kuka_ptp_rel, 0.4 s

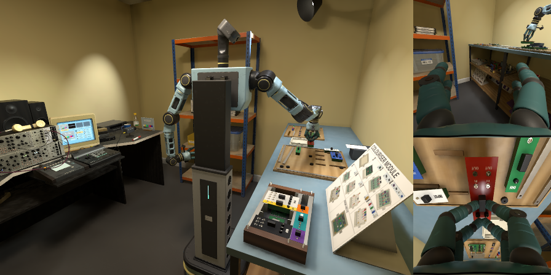R joints 21 45 -9 67 48 -74 -103, 521 -496 954, 26 1 -97, -4 100 0, 5, tips 19 -10 130, 19 11 131, -19 5 130, -19 -5 130. L joints -9 35 -79 38 48 96 88, 206 260 847, 83 -54 10, -55 -84 4, 112, tips 19 66 131, 19 -66 131, -19 -66 131, -19 66 131. Torso joints 881. Base. Camera -1104 -464 1401, 86 43 -28, 44 -90 -2

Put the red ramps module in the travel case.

R: PTP_REL {A1 -0.05, A2 -0.06, A3 -0.26, A4 1.00, A5 -0.49, A6 -0.42, A7 0.97}
R: GRIP(0.0)
L: PTP_REL {A1 0.22, A2 -0.58, A3 0.01, A4 -1.72, A5 0.05, A6 0.77, A7 1.17}
SET_base({forward 18.8, left 52.7, turn_left -0.01})
